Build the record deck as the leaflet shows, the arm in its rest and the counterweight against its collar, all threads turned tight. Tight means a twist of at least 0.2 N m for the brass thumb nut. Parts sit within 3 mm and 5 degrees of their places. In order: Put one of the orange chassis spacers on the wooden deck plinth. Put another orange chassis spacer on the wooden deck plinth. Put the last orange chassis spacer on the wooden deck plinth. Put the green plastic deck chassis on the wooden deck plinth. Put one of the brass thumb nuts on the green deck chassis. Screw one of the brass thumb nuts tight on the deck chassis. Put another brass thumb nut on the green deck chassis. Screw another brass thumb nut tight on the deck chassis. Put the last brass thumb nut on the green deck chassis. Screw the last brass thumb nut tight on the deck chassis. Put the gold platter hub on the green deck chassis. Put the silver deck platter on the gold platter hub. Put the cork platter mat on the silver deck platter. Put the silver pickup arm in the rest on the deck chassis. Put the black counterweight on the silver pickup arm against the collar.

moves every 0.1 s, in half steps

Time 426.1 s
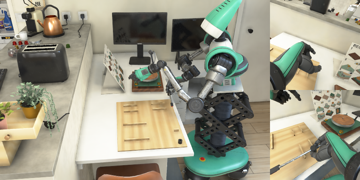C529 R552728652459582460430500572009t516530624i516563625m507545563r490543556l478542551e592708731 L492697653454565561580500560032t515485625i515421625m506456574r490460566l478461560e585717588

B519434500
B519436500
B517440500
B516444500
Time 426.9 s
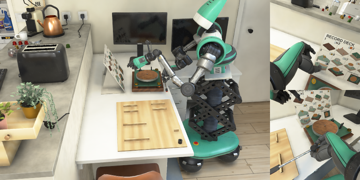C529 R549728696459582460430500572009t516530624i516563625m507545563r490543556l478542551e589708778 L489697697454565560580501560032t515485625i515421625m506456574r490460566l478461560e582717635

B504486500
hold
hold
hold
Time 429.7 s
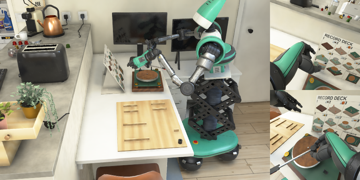C529 R519720748521577440405502470009t516530624i516563625m507545563r490543556l478542551e603684831 L489697700454565561580500560032t515485625i515421625m506456574r490460566l478461560e582717639

R463508554498464501500
R460510553498462501500
R462516552498462501500
R464520548498464501500
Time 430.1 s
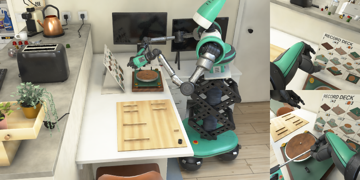C529 R512722759537576446416501445009t516530624i516563625m507545563r490543556l478542551e595687823 L489697700454565561580500560032t515485625i515421625m506456574r490460566l478461560e581717639

R468522543498468501500
R478518533498476501500
R487512520500484500500
R495506510
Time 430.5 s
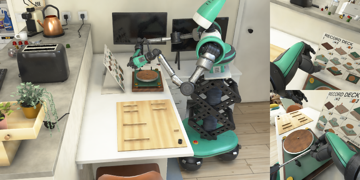C529 R508725765544575451426500433009t516530624i516563625m507545563r490543556l478542551e586685811 L489697700454565561580500560032t515485625i515421625m506456574r490460566l478461560e581717639

R499502503500498500500
hold
hold
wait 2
R499498503
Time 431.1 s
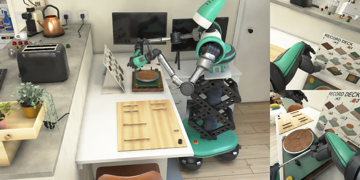C529 R508726766545575452426500432009t516530624i516563625m507545563r490543556l478542551e585685810 L489697700454565561580500560032t515485625i515421625m506456574r490460566l478461560e582717639

hold
hold
hold
R497500499
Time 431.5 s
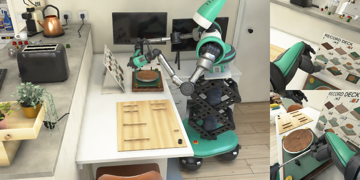C529 R508726766545575452426500432009t516530624i516563625m507545563r490543556l478542551e585685810 L489697700454565561580500560032t515485625i515421625m506456574r490460566l478461560e582717639

R494502499
R489502497497498499500
R485502495
R488502496497498499500
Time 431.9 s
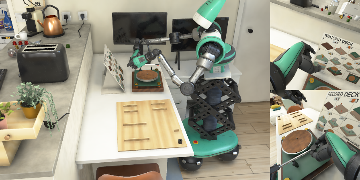C529 R505726765546574451427499432009t516530624i516563625m507545563r490543556l478542551e582684806 L489697700454565561580500560032t515485625i515421625m506456574r490460566l478461560e581717639

R492502498
hold
hold
hold
R500502500499500498500
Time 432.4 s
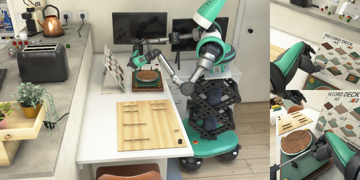C529 R505727765546574451427499431009t516530624i516563625m507545563r490543556l478542551e581683803 L489697700454565561580500560032t515485625i515421625m506456574r490460566l478461560e581717639

R500504500496500498500
R500508500
R500512500
R502510499
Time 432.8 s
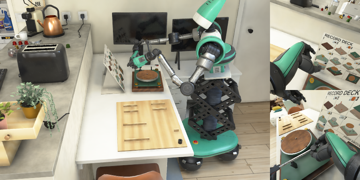C529 R504728765546573449427499431009t516530624i516563625m507545563r490543556l478542551e580683800 L489697700454565561580500560032t515485625i515421625m506456574r490460566l478461560e581717639

R500506500
hold
R500500500
hold
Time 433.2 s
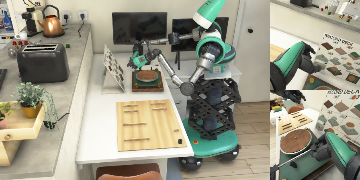C529 R504729765546573449427499431008t516530624i516563625m507545563r490543556l478542551e579683799 L489697700454565561580500560032t515485625i515421625m506456574r490460566l478461560e581717639

hold
R500506500
R500512500
R502516499
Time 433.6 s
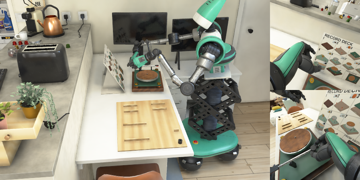C529 R504731765546573449427499431008t516530624i516563625m507545563r490543556l478542551e579683798 L489697700454565561580500560032t515485625i515421625m506456574r490460566l478461560e582717639

R501514502498500501500t501513496i501488497
R500508500t500505499i500496499
R500502500t500499500i500501500
Rt500498500
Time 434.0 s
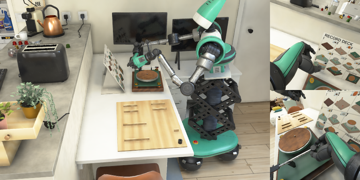C529 R505733765546572449427498431010t516530624i515564625m507545563r490543556l478542551e578683796 L489697700454565561580500560032t515485625i515421625m506456574r490460566l478461560e581717639

Rt500498500i500501500
Rt500498500i500502500
Rt500494500i500506500m500500502r500499501l500499501
Rt500491500i500511500m500499506r500497503l500499504
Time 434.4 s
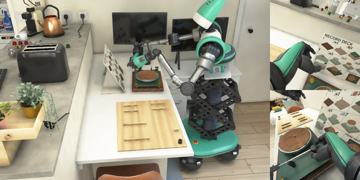C529 R505733765546572449427498431013t516527624i515566625m507545563r490543556l478542551e578683797 L489697700454565561580500560032t515485625i515421625m506456574r490460566l478461560e581717639

Ri500508500m500498507r500498506l500499503
Rt500495500i500505500m499499508r500499504l501498506
Rm499500506r500500503l501500503
Rr500500502l500500503
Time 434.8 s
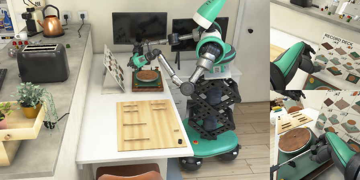C529 R505733765546572449427498431025t515519624i515575625m506543571r490540561l478539556e578683797 L489697700454565561580500560032t515485625i515421625m506456574r490460566l478461560e581717639

Rm500500502r500500502l500500502
Rr500500502l500499502
Rr500500502l501500501
Rr500500502l501500501
Rr500500502
R500498500 L501500497t500497500i501503500
R499490503 L503500489500498500500t500495500i501505500
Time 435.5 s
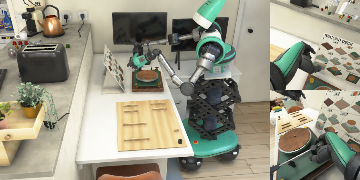C529 R505733765546572449427498431026t515518624i515576625m506543574r490540566l479539559e578683796 L489697700454565561580500560031t515485625i515421625m506456574r490460566l478461560e582717639

R496480505 L506500472i500505500
R495466508 L512502448500494500500t500497499
R499456506 L516504427500492500500t500490498i500509499m500500498r500499498l501499498
R510452505500498500500 L520508410499490498500t500497500i500503500m500500501r499500500l501500500
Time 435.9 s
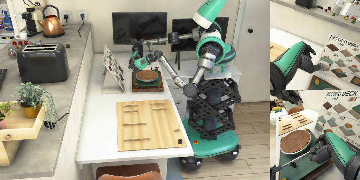C529 R504727767546573449427498431026t515518624i515576625m506543574r490540566l479539560e579681799 L491698690452565559577500563022t515479624i515427625m506456574r490460566l479461560e587718633

R525456503500496500500e527502563 L523512401499488498500t500492499i501508499m500500499r500500498l500500498e559496447
R545460500500494500500 L527514396499488498500t500504501i500496501m500500501r500500501l500500501
R564462498499494498500 L529518395499488498500i500496500
R581468497499494498500 L530522397499486498500m500500501
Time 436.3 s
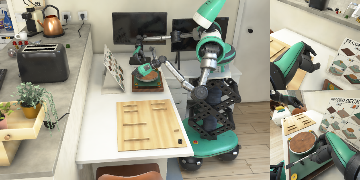C529 R510719767548573451430498429026t515518624i515576625m506543574r490540566l479539560e587683814 L495700670448565555573500569017t515476624i516430625m506456573r490460565l479461559e601717623

R589472496499492498500 L531522398499486498500
R596478495500490500500e564506566 L534526399499486498500
R597484494499490498500e565502559 L534528399499486498500
R597490494499490498500e565502552 L537528400499486498500
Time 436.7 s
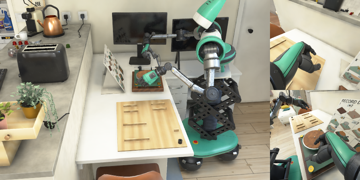C529 R532713765551573454435498424026t515518624i515576625m506543574r490540566l479539560e602685829 L502706646443566549565499576023t515479625i515427625m506456574r490460566l479461560e617718620

R595494493497490499500e562502544 L539530403499488498500
R586494494497492499500 L542532404497488499500
R573496497499494498500 L543534405497486499500
R551500499499494498500 L545534406499486498500
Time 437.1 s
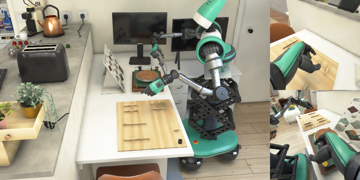C529 R550712764553573457439498421026t515518624i515576625m506543574r490540566l479539560e614685837 L511713625439567543557500582023t515479625i515427625m506456574r490460566l479461560e631719622

R528500499 L545534406500486500500
R511500498 L546536408500486500500e551496511
L548536410499486498500e547492508
L551536412499486498500
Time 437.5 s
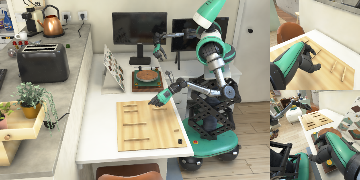C529 R554712763554572457440498420026t515518624i515576625m506543574r490540566l479539560e617685839 L520720605436568536549500587023t515479625i515427625m506456574r490460566l479461560e642719625

L554534413499486498500
L557538413499486498500
L555536414499486498500
L556536416499486498500
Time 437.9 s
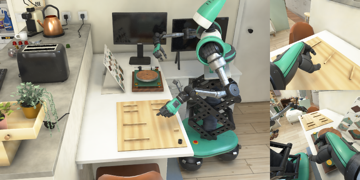C529 R554712763554572457440498420026t515518624i515576625m506543574r490540566l479539560e617685838 L531728586433568530540500591023t515479625i515427625m506456574r490460566l479461560e649717627

L559536417499488498500
L562536417499488498500
L564536418499486498500e523486500
L565534420500486500500
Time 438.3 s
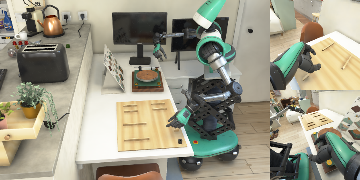C529 R554712763554572457440498420026t515518624i515576625m506543574r490540566l479539560e617685838 L542734570432569524533500594023t515479625i515427625m506456574r490460566l479461560e655715628

L564532421498486501500
L559528428497488499500
L552522440499490498500
L539514457499492498500
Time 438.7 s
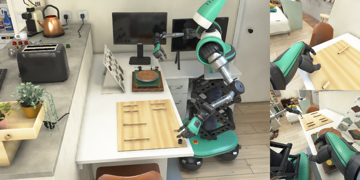C529 R554712763554572457440498420026t515518624i515576625m506543574r490540566l479539560e617685838 L556741552430569517524500597023t515479625i515427625m506456574r490460566l479461560e657712627

L524508474
L512504488
L502500496500498500500
hold
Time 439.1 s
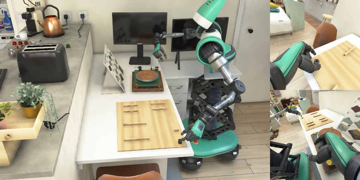C529 R554712763554572457440498420026t515518624i515576625m506543574r490540566l479539560e617685838 L560743548430570515522501598023t515479625i515427625m506456574r490460566l479461560e657712627

hold
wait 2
L501500502
L501502502
hold
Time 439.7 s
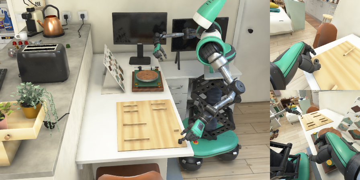C529 R554712763554572457440498420026t515518624i515576625m506543574r490540566l479539560e617685838 L560743548430570515521501598023t515479625i515427625m506456574r490460566l479461560e657712627

hold
hold
L501508497
L500520496
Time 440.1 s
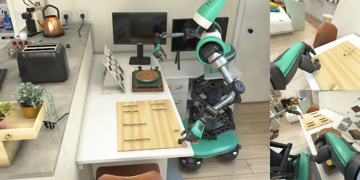C529 R554712763554572457440498420026t515518624i515576625m506543574r490540566l479539560e617685838 L560744548430570515521500598023t515479625i515427625m506456574r490460566l479461560e657712627

L496530498
L494534499
L493528500
L494518501
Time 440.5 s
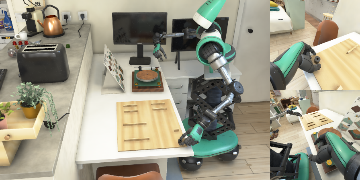C529 R554712763554572457440498420026t515518624i515576625m506543574r490540566l479539560e617685838 L558750548430570515521500598023t515479625i515427625m506456574r490460566l479461560e655714627

L497510502
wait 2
Lt500495500i500502501
Lt499490500i499507500
Lt499487500i500511500
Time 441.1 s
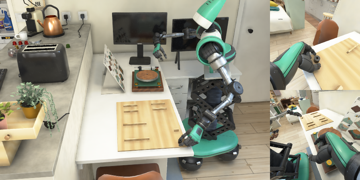C529 R554712763554572457440498420026t515518624i515576625m506543574r490540566l479539560e617685838 L558751548430570515521500598019t516476625i515428626m506456574r490460566l479461560e655714627

Lt499494500i500511500
Lt499500499i500505500
Lt500495498i501503499
Lt501487496i502509496m500500498r500500498l500500498
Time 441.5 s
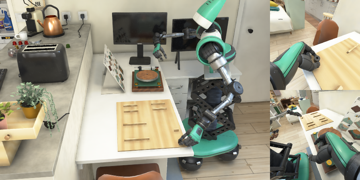C529 R554712763554572457440498420026t515518624i515576625m506543574r490540566l479539560e617685838 L558751548430570515521500598011t515472624i515436626m506456574r490460566l479461560e655714627

Lt501482495i502513495m500500497r500500497
L500498500t501487497i501510497l501500497
L500492500t500491498i500508498m500500497r500500497l501499497
L499486498i501508498m500500497r500500497
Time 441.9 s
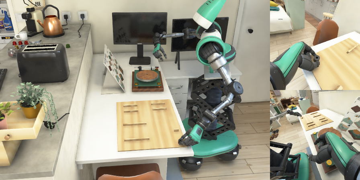C529 R554712763554572457440498420026t515518624i515576625m506543574r490540566l479539560e617685838 L558751548430570515521500598008t515469624i515435625m507456571r490460563l479460557e655714627

L500478500m500500497l500500498
L500470500t501491498m500500497r500500497l500500498
L500470500t502490498i502510498m500500497l500500498
L500474500t502488497i502512497m500500497r500500497l500499498
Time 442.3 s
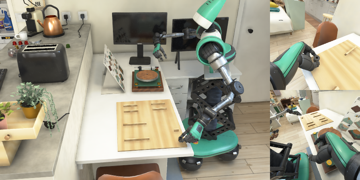C529 R554712763554572457440498420026t515518624i515576625m506543574r490540566l479539560e617685838 L558746548430570515521501598008t515469624i515435625m507456567r491460560l479460554e656713627

L500484500t502486496i502514496m500500497r500499497l500499498
Lt502485495i502516495m500500497l500499498
Lt502483494i502518494
Lt502481493i503520493m500499498r499499499l500499499
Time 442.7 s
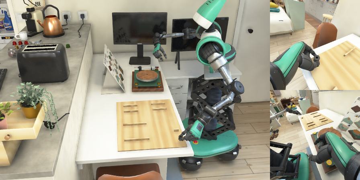C529 R554712763554572457440498420026t515518624i515576625m506543574r490540566l479539560e617685838 L558744548430570515521500598007t515468624i515435625m507456564r491459557l478459552e656713626

L499498503t502481494
L495492508498504501500r499499499
L491484515494506501500t502482494r500498499
L481470533488512503500
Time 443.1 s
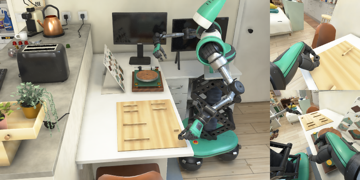C529 R554712763554572457440498420026t515518624i515576625m506543574r490540566l479539560e617685838 L557742549430570515524503597008t515468624i515436625m507455563r490458556l478458551e656713627

L472460553482518504500
L463458570478522506500t501488496i502514495e521496515
L459460582475526506500t501490497i502512496e520496518
L456466588474528507500t501487496i502514496e516500518
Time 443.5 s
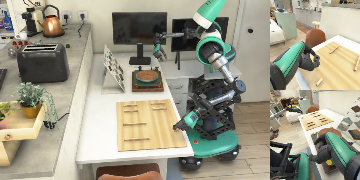C529 R554712763554572457440498420026t515518624i515576625m506543574r490540566l479539560e617685838 L550734563430570515538518591009t515469624i515436625m507455563r490457556l478458551e660712630

L454470592475528509500t502484495i502515495e513502518
L456476596475528509500t503482494i503517494e511502514
L456476596474528507500t503480494i503519494e511500510
L457480595474526507500e508498505
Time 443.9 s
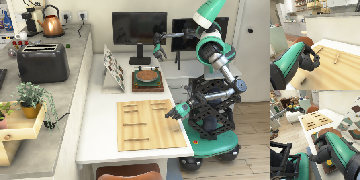C529 R554712763554572457440498420026t515518624i515576625m506543574r490540566l479539560e617685838 L541728584429569516553537576008t516469624i515436625m507455563r490457556l478458551e662713634

L458482596475528509500e504498502
L458484599475528509500i503519493e499498498
L458484599474528507500
L459486598474528507500
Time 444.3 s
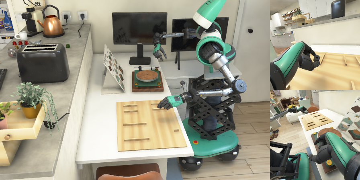C529 R554712763554572457440498420026t515518624i515576625m506543574r490540566l479539560e617685838 L532725605429568516564554555008t516468624i515436625m507455563r490457556l478458551e662714634

L459488598475528509500
L462490599475528509500
L463490600474528507500
L464492602474526507500
